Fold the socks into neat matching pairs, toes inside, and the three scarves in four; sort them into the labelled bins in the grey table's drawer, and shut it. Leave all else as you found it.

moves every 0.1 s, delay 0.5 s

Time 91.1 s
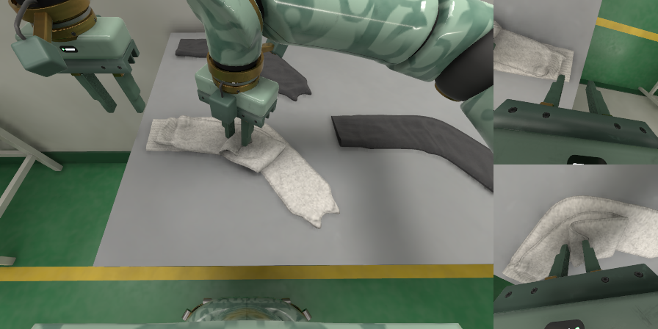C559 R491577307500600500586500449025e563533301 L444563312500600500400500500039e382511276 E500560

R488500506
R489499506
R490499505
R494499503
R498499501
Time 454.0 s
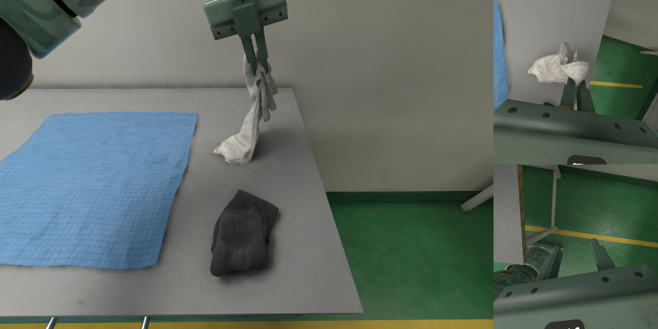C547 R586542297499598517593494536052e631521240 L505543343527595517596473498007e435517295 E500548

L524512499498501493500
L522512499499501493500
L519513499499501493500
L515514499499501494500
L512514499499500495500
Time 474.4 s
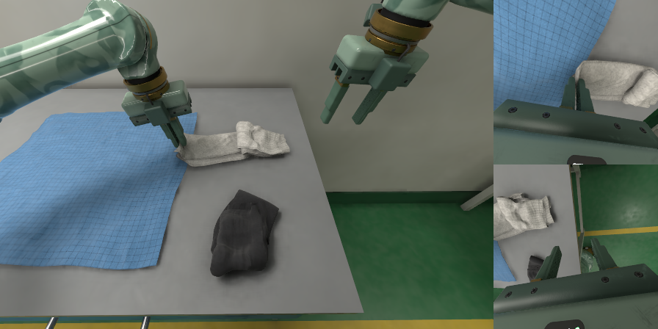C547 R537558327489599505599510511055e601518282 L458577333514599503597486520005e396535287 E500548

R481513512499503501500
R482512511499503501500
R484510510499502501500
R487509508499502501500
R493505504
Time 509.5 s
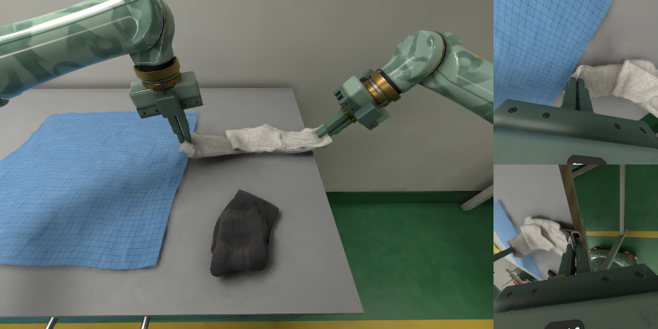C547 R540579340443582501582557501005e609544278 L463571332507600500596494528002e402528290 E500548

L518489505501503503500
L518492504500502503500
L519495504500503503500
L521496505500503503500
L522497505500503503500
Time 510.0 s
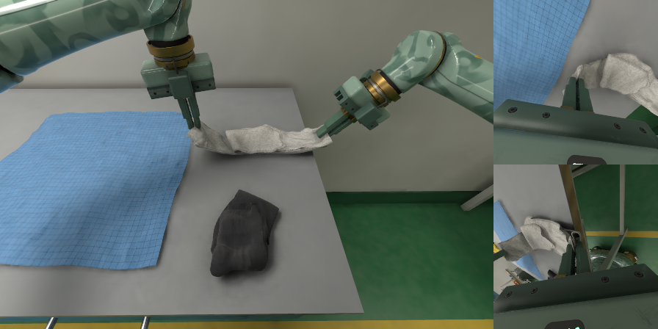C547 R540579340443582501582557501005e609544278 L470564334503600500597497523002e411523293 E500548

L522498504501504502500
L521500504501504502500
L520501504500503503500
L520505503500502503500
L519508503501502503500
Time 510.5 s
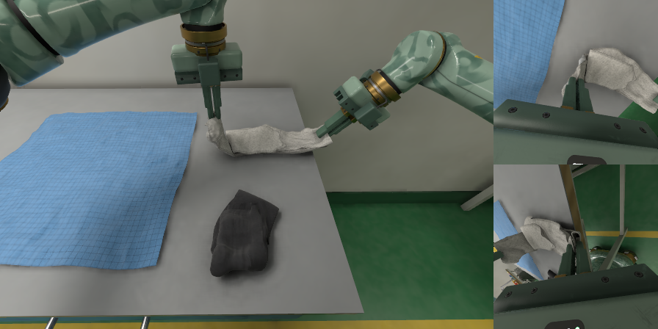C547 R540579340443582501582557501005e609544278 L482561337497600499598503518002e426520295 E500548

L517511503501502503500
L516513502500503503500
L515513502
L514512502500502502500
L512511501500502502500
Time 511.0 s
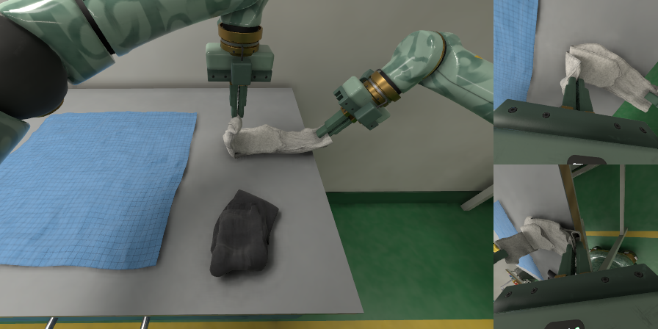C547 R540579340443582501582557501005e609544278 L493563340492600500599508512002e441520296 E500548

L511511500
L509511501500501501500
L508511501
L507510500501501501500
L506508499501502501500
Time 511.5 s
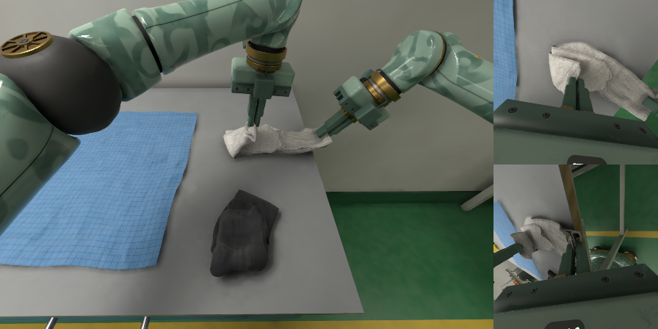C547 R540579340443582501582557501005e609544278 L501570341487599499599513508002e453525295 E500548

L503504500
L501501500500500500500
hold
L500499499
hold
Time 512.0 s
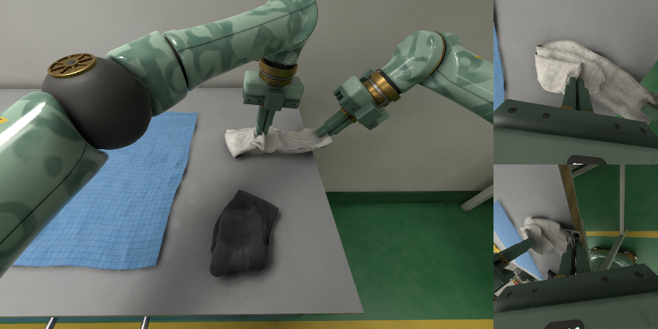C547 R540579340443582501582557501005e609544278 L505577342485599500599515506002e459529294 E500548

L501502500
L503505500
L505507500
L504507500
L503504500
L501501500
hold
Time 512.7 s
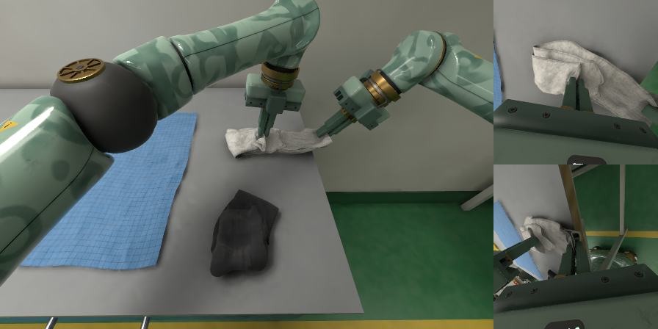C547 R540579340443582501582557501005e609544278 L506578342485599500599515506002e461530293 E500548

hold
L501500499500500499510
L503500499500500497500
L504499500500500495505
L505499500500500493500
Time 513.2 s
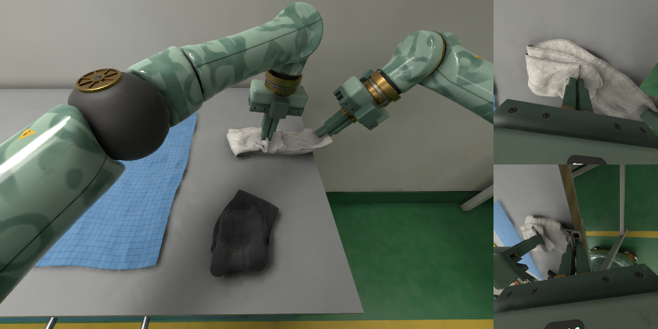C547 R540579340443582501582557501005e609544278 L507580342485599500599515506002e463531293 E500548

L505499499500500493507
L505499499500500493500
L505500499500500494500
L503500500500500496500
hold
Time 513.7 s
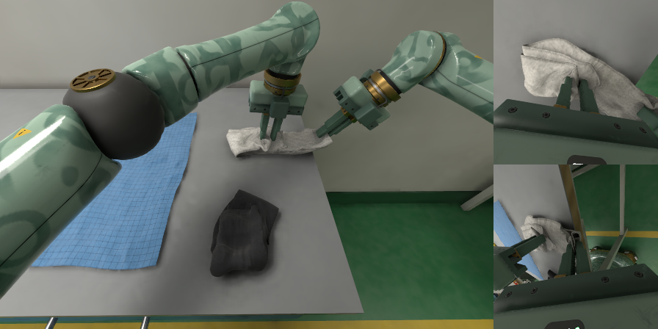C547 R540579340443582501582557501005e609544278 L509581342492600500599508506015e460532294 E500548

hold
L500500499
L503500499
L507500499
L508499499
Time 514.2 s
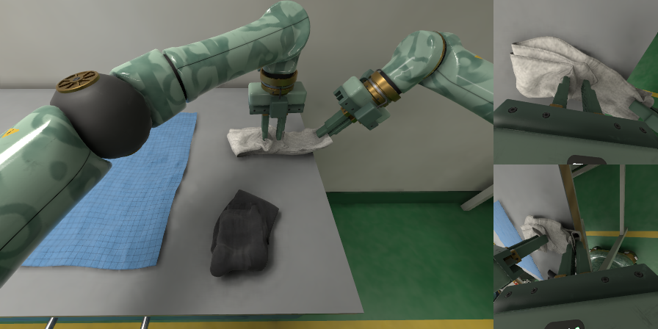C547 R540579340443582501582557501005e609544278 L511581343500600500600500506022e457533295 E500548

L508499499
L508500500
L508500500
L508500499
L508499499
L509499499
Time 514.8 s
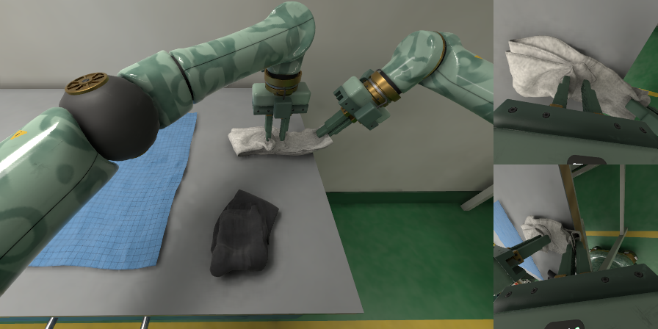C547 R540579340443582501582557501005e609544278 L514581342500600500600500506022e461533294 E500548

L508500499
L504500500
hold
hold
L500498499500500500503
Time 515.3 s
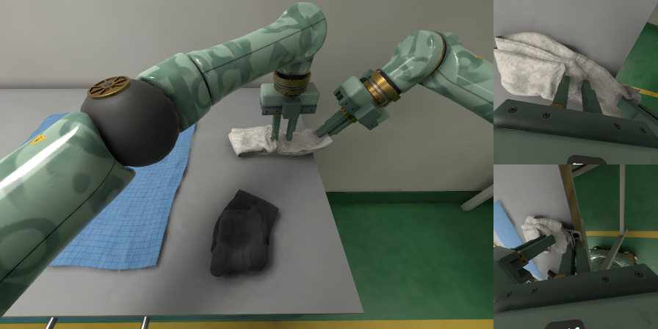C547 R540579340443582501582557501005e609544278 L518581342500600500600500506022e469533291 E500548

L500490499
L500482499500500500508
L500479499
L499479499
L495481499501498500500
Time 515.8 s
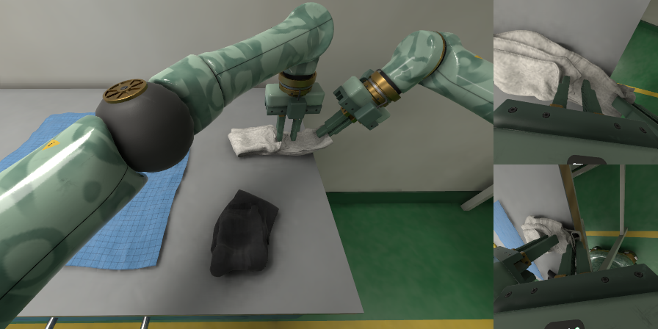C547 R540579340443582501582557501005e609544278 L520581342500600500600500506022e471532290 E500548

L491483498501497500503
L483484497501498500500
L477484496501498500500
L469484495501497500500
L463485493501497500504e450490510
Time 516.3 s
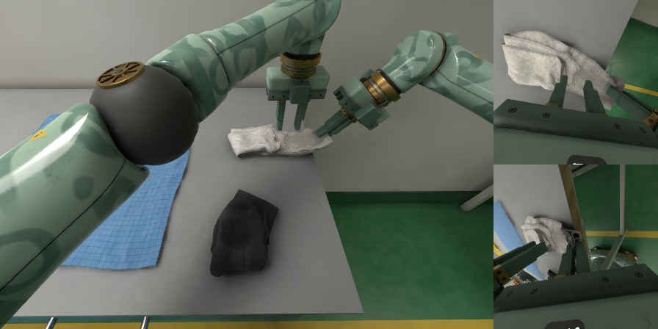C547 R540579340443582501582557501005e609544278 L519571342500600500600500507030e471527289 E500548

L458487492501497500500
L455488491501496500500
L455489491501496500500
L456490491501497501503
L459491491501495500500
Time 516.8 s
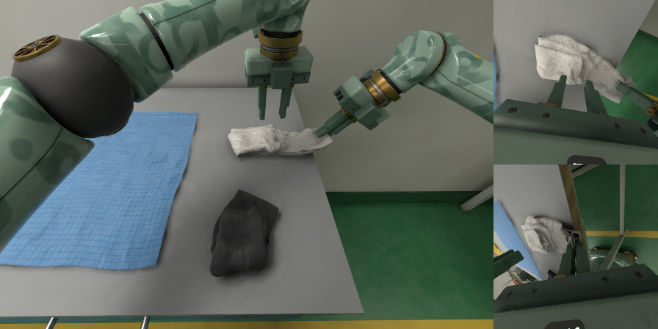C547 R540579340443582501582557501005e609544278 L505562340500600503599499512037e449524296 E500548

L462491492501493500500
L464491493501492500500
L464492493501492500500
L465492493501492499500
L466493492501493499500
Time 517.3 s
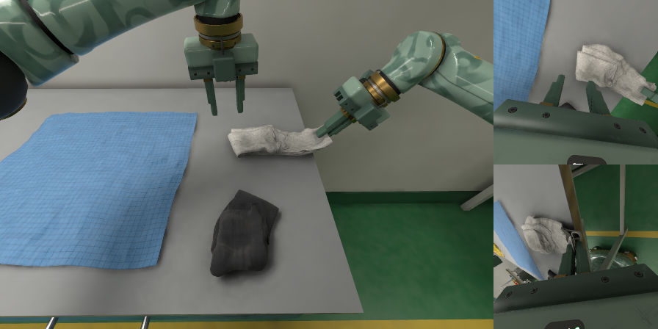C547 R540579340443582501582557501005e609544278 L482557336500600507598498519040e422520295 E500548

L467493492501493500500
L468494493501493500500
L470495493501493500500
L471495493502494500500
L474496494502495500500
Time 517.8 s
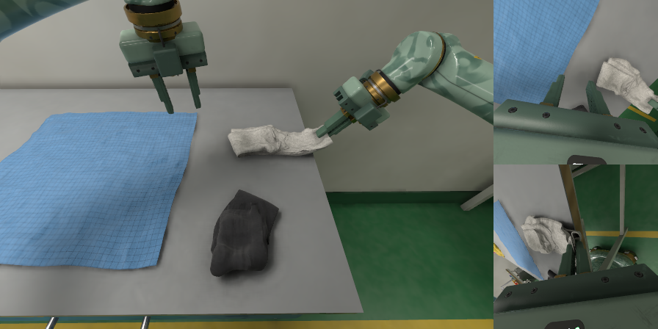C547 R540579340443582501582557501005e609544278 L462553332501600510594496533040e404518288 E500548

L476497494501495500500
L479498495500495500500
L482498495501496499500
L490498497501498500500
L497499499
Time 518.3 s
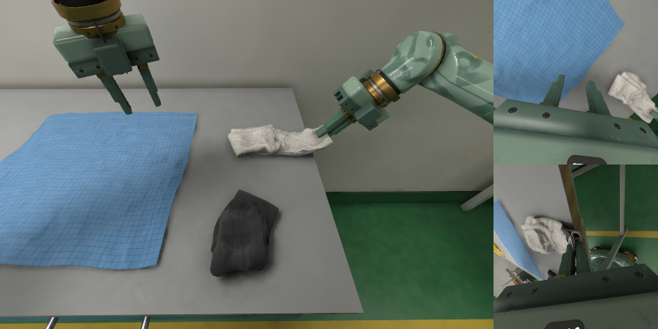C547 R540579340443582501582557501005e609544278 L446550328500599513589494545040e390517280 E500548

hold
hold
R499495499499500499500
R498490499499500498500 L500499499
R497488500500500497500
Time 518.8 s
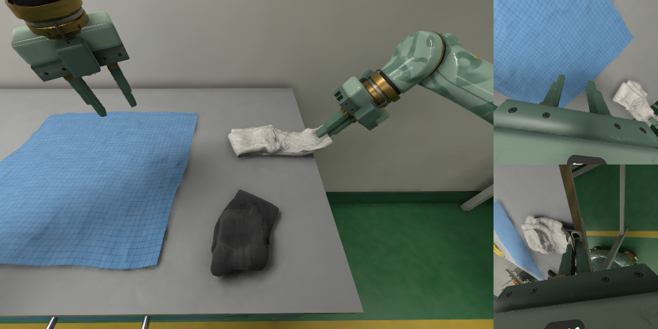C547 R540579340443582501582557501005e609544278 L438550327500599514587493550040e385517276 E500548

R496488499500501496500
R495487499500500496500
R494487499499500496500
R492487500499500495500
R491487500500500495500
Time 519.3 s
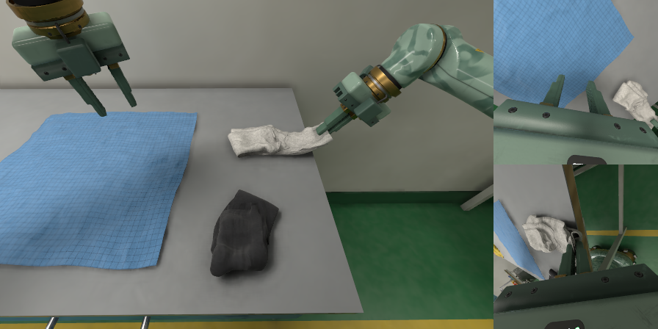C547 R539576340446584500584554501005e608542279 L438550327500599514587493550040e385517276 E500548

R489488499500500494500
R487488498500500492500
R485489499500500492500
R483490499500500492500
R482492499500500491500
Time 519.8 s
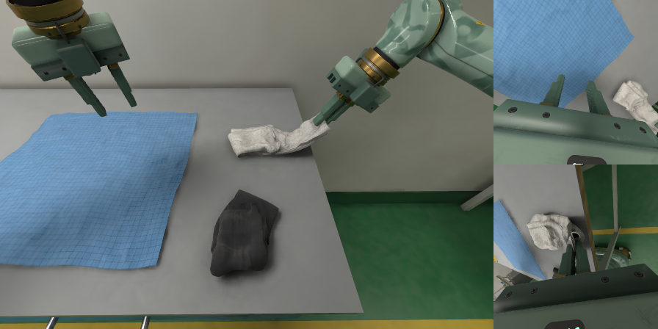C547 R535569340454589500589546500005e603536283 L438550327500599514587493550040e385517276 E500548

R482495499500500491500
R482498499500499491500
R482500499500499490500
R481502499500500489500
R481502499500500489500
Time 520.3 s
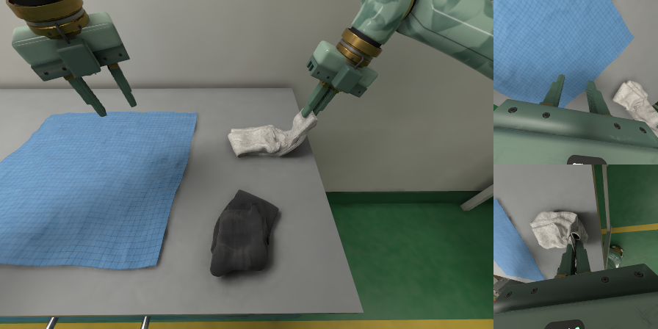C547 R527564340468595500595532499005e594528288 L438550327500599514587493550040e385517276 E500548

R481503499500500490500
R482503499500500490500
R484504500500500490500
R485504499500500491500
R487506499500500491500
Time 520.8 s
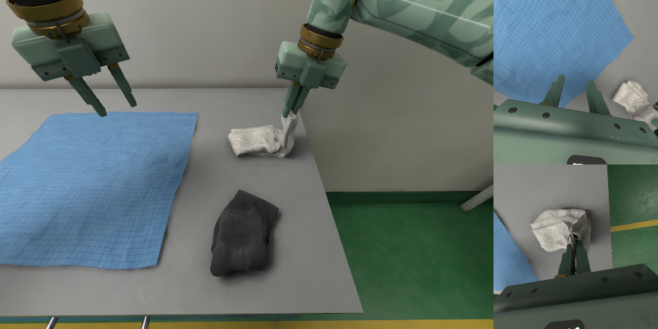C547 R517564340487599500599513500005e579521293 L438550327500599514587493550040e385517276 E500548

R488508499500500491500
R488509499500500492500
R489510499500499493500
R491510499500499493500
R493510499501500493500
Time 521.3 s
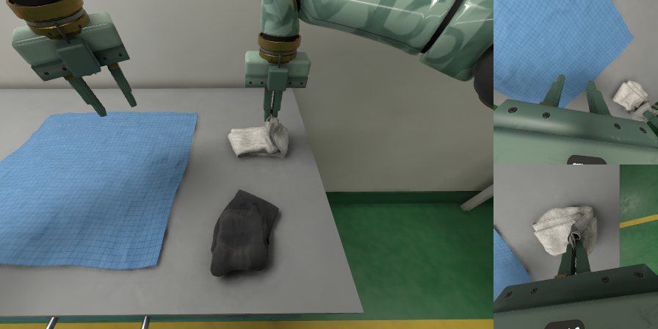C547 R508567340505600500600495499005e563518295 L438550327500599514587493550040e385517276 E500548

R494509499501500494500
R495507499500500495500
R497503499
hold
R500499500
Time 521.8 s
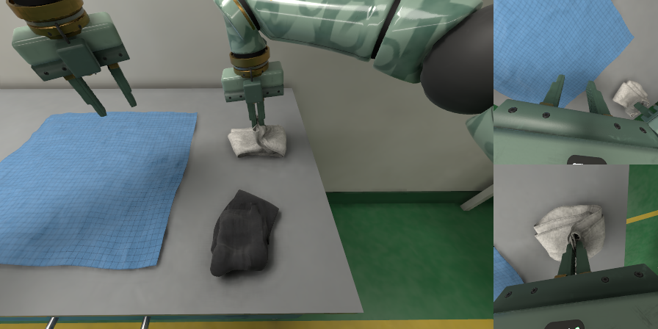C547 R503573340519598500598481500005e550518295 L438550327500599514587493550040e385517276 E500548

hold
hold
hold
R498501499
R496503500
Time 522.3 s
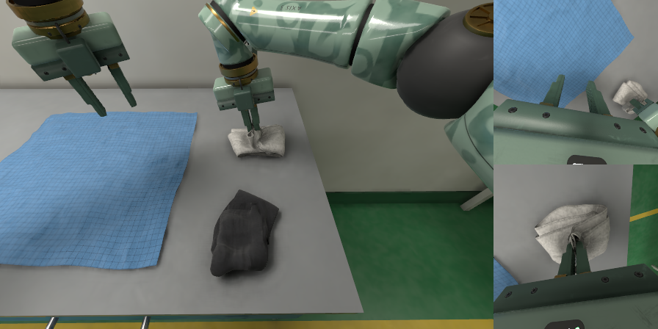C547 R501575340524597500597476500005e546519295 L438550327500599514587493550040e385517276 E500548

R495504500
R494504500
R494504500 L500499499
R494504500
R494503500
R495502501
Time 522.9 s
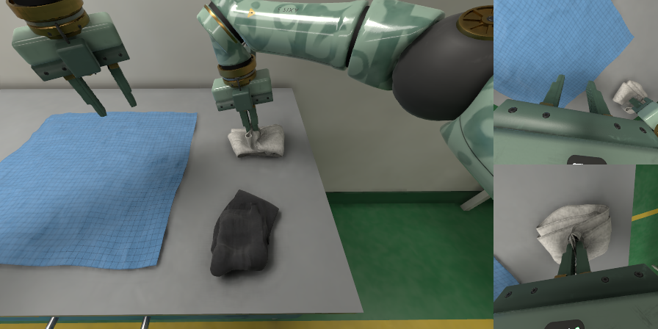C547 R500576341524597500597476500005e544520295 L438550327500599514587493550040e385517276 E500548

hold
hold
R500499499
hold
R500499499500500500510
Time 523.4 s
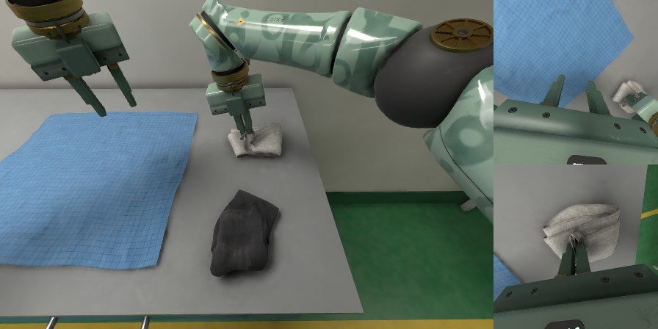C547 R497578341524597500597476500005e540522295 L438550327500599514587493550040e385517276 E500548

R498500499500500503508
R496500500500500508504
R495500500500500510500
R494500499500500511506
R494500499500501511500
R495500500500501510500
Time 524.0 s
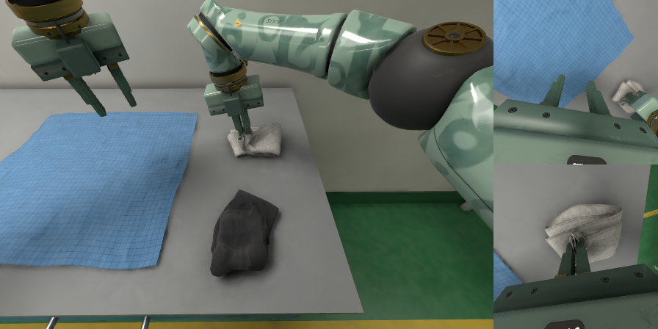C547 R496578341523597500597477500015e540523295 L438550327500599514587493550040e385517276 E500548

R496500500500500507500
hold
R500500499
R500501499
R497501499
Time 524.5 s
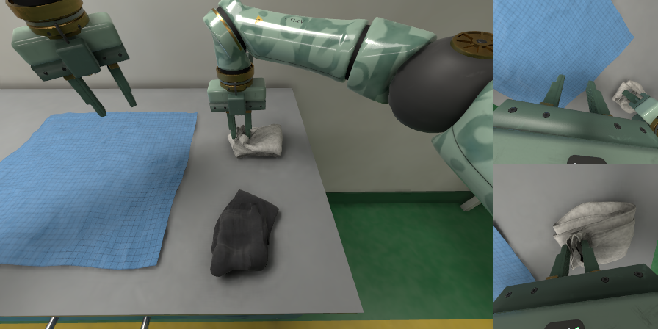C547 R493579341504600500600496500022e549526297 L438550327500599514587493550040e385517276 E500548

R493500499
R491500499
R491500499
R492501499
R491501500
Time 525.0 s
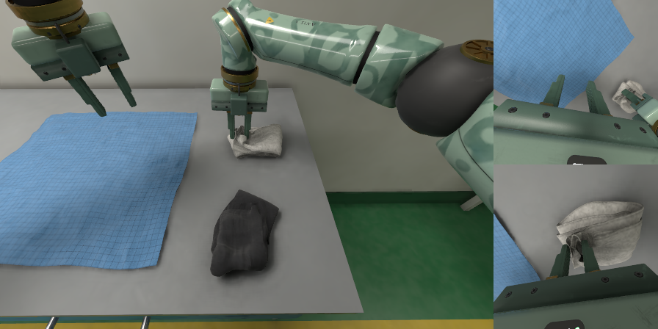C547 R492580341500600500600500500022e550527297 L438550327500599514587493550040e385517276 E500548

R491500500
R491500499
R494500499
hold
R500499500
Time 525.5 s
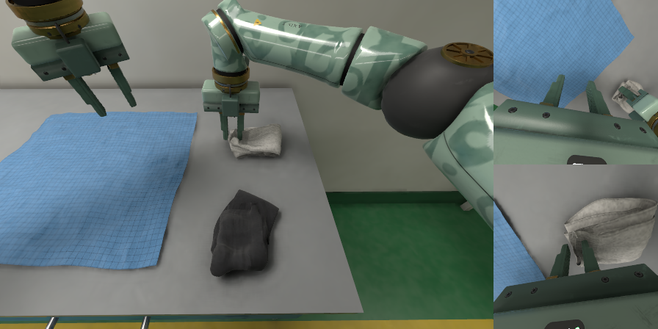C547 R487580341500600499600500500022e544527296 L438550327500599514587493550040e385517276 E500548

hold
hold
R499491499500500500503
R497482499500500500507
R497478499
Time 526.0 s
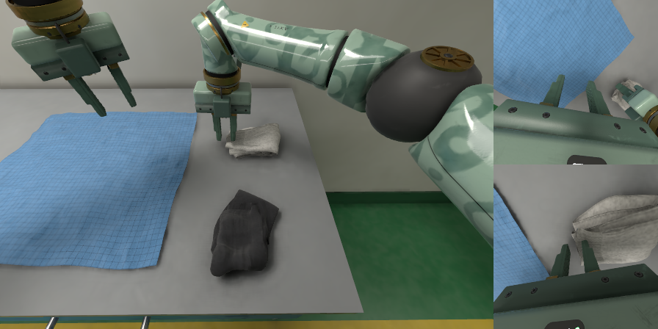C547 R484580341500600500600500500022e541527296 L438550327500599514587493550040e385517276 E500548

R499477499
R502476499502499500500
R506475498503498500506
R514474496503497500500
R520474494503496500503
R526474493503496500500
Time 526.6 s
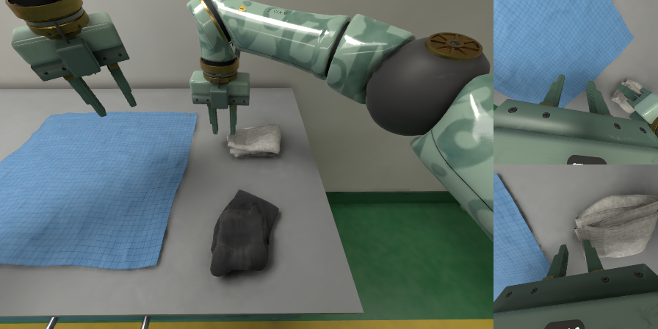C547 R483573341500600500600500500029e539522295 L438550327500599514587493550040e385517276 E500548

R530476491503497500500
R531480490503497500500
R530484490503496500500
R530487490502496499500
R530490489501496499500
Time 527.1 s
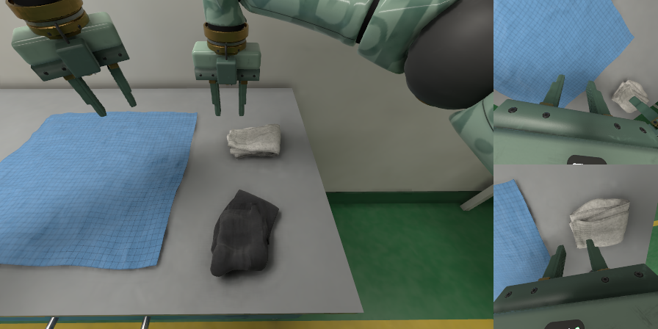C547 R490559339500600505600500505038e551513294 L438550327500599514587493550040e385517276 E500548

R529491489501496499500
R530491488501496499500
R530492488501496500500
R530493487501496500500
R529494487501496499500
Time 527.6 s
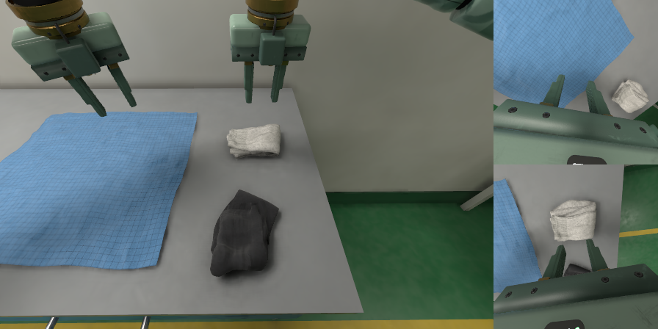C547 R507550334500599510599499512038e571508291 L438550327500599514587493550040e385517276 E500548

R527495488501496499500
R525496489501497499500
R524498489500497499500
R522498490500498499500
R518498492501498500500
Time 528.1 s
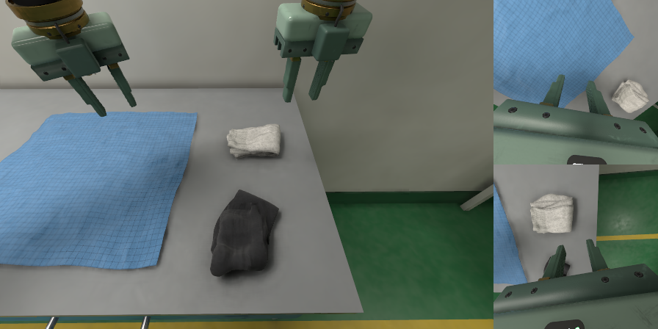C547 R524546328499599513598498519038e588506285 L438550327500599514587493550040e385517276 E500548

R510499495
hold
hold
hold
hold
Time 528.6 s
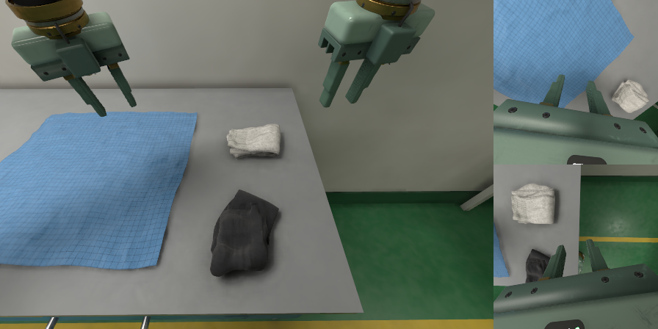C547 R537545323500599514597497525038e600506278 L438550327500599514587493550040e385517276 E500548

B500505500
B501515500
B502526500
B503536501
B504544501
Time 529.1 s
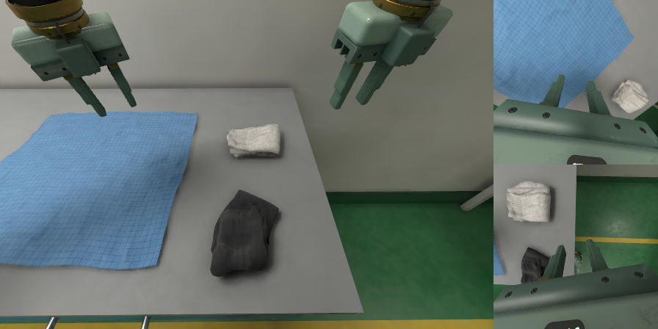C547 R538545322499599514597497526038e600506277 L438550327500599514587493550040e385517276 E500548

B505551501
B505557501
B505562501
B505565501
B505566501
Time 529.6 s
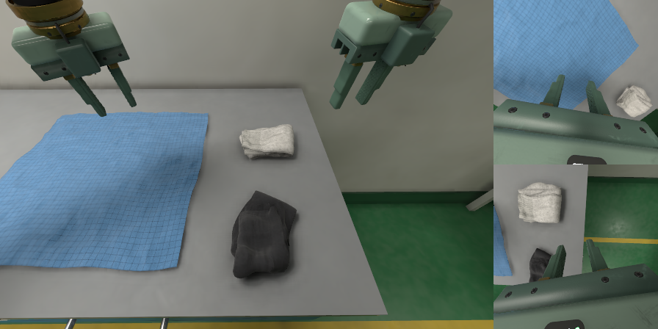C547 R538545322499599514597497526038e597506278 L438550327499599514587493550040e382517276 E500548

B505564501
B505562501
B505558501
B504552501
B504544501
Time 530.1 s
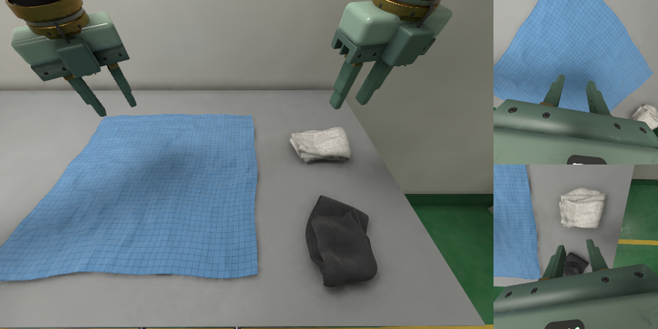C547 R538545322499599514597497526038e596506278 L438550327500599514587493550040e381517276 E500548

B503535500
R502500499 B502526500
B501516500
R501499499500500500500
hold
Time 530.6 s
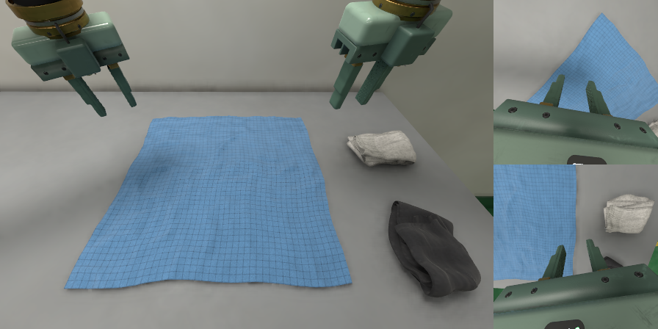C547 R538545322499599514597497526038e598506278 L438550327500599514587493550040e383517276 E500548

hold
hold
hold
hold
hold
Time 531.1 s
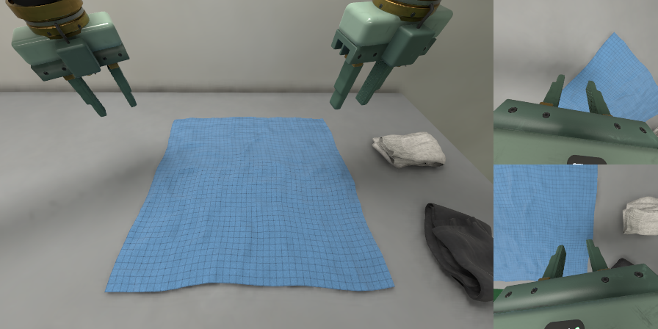C547 R538545322500599514597497526038e600506277 L438550327500599514587493550040e385517276 E500548

E500502
E500507
E500509
hold
hold
hold
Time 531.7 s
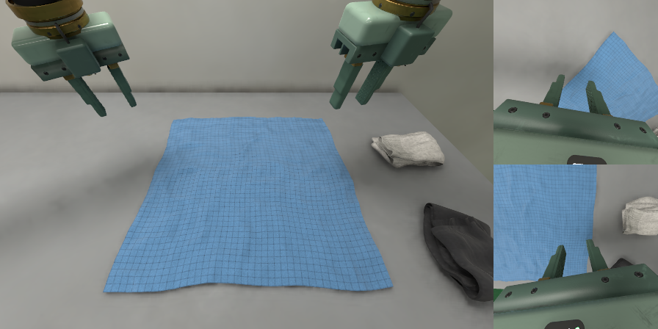C547 R538545322499599514597497526038e600506277 L438550327500599514587493550040e385517276 E500548

hold
hold
hold
hold
R500500502500503500500 L501500501500498500500
